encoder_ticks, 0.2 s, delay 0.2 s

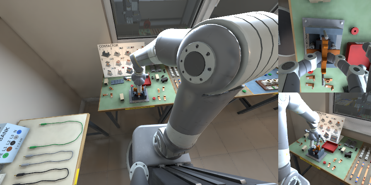R joints -8 5 11 125 -17 55 3, 455 130 113, 5 1 -100, 100 6 5, 6, tips 0 -17 175, 30 94 176, 0 12 177, -30 96 176. Torso joints 646. Base. Head -3 56. Camera 12 153 703, 56 -3 -83, -6 -100 0
1958,2109,2176,3470,1858,2668,2080,6,0,-17,175,30,94,176,0,12,177,-30,96,176,646,0,0,2048,2009,2683

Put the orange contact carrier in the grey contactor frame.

1957,2118,2176,3478,1860,2646,2092,0,0,0,167,30,94,176,0,-14,163,-30,96,176,646,0,0,2048,2009,2683
